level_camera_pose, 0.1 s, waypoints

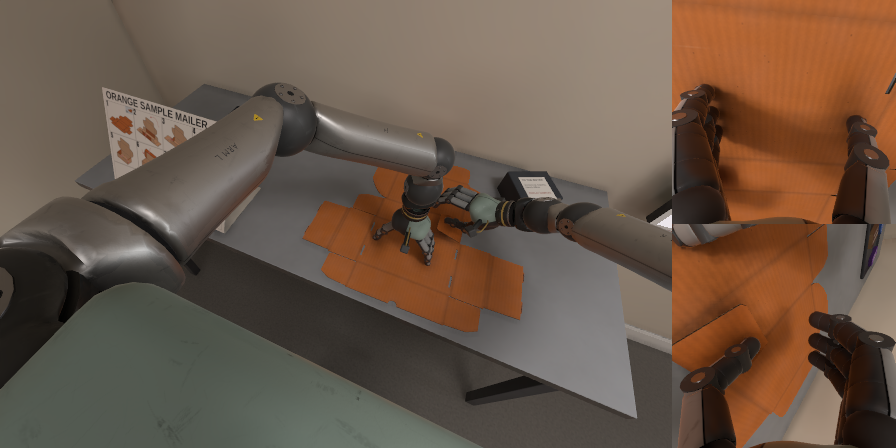R 302 625 491, -57 62 54, -45 -79 42, 49, tips 0 -34 144, 23 33 147, 0 33 147, -23 33 147. L 181 672 410, 1 100 1, -92 1 40, 126, tips 0 75 145, 23 -74 147, 0 -74 147, -23 -74 147. Base. Head 24 54. Camera 690, 0 81 58, 100 0 0
R575656373443562554455421542049t500500500i500500500m500500500r500500500 L545668353501600501408501540126t500500500i500500500m500500500r500500500 B500500500 E500500

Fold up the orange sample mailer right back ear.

R579645371442562554456421543050 L545671352501600500408501540116t500482505i500510504m500505501r500501501 E499500
